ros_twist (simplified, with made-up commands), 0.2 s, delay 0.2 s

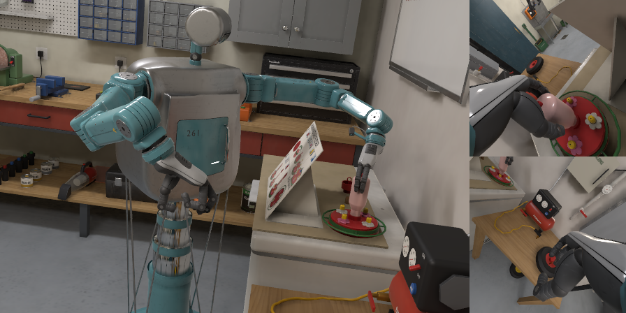R 601 -379 261, 0 0 -100, 61 79 0, 26, tips 16 18 107, 16 75 108, 6 44 74. L 473 400 160, -2 1 -100, -52 85 2, 64, tips 15 -7 124, 24 -86 125, 6 -87 125. Base. Camera 1360 -918 682, -72 62 -29, 62 77 10

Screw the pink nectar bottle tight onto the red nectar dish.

right_twist: {linear: {x: 0.000, y: 0.000, z: 0.000}, angular: {x: 0.00, y: 0.00, z: 0.00}}
right_gripper: {position: 0.026}
right_thumb: {thumb_x: 0.000, thumb_y: 0.000, thumb_z: 0.000}
right_index: {index_x: 0.000, index_y: 0.000, index_z: 0.000}
right_middle: {middle_x: 0.000, middle_y: 0.000, middle_z: 0.000}
left_twist: {linear: {x: 0.000, y: 0.000, z: 0.000}, angular: {x: 0.00, y: 0.00, z: 0.00}}
left_gripper: {position: 0.065}
left_thumb: {thumb_x: 0.000, thumb_y: 0.000, thumb_z: 0.000}
left_index: {index_x: 0.000, index_y: 0.000, index_z: 0.000}
left_middle: {middle_x: 0.000, middle_y: 0.000, middle_z: 0.000}
cmd_vel: {linear: {x: 0.000, y: 0.000}, angular: {z: 0.00}}
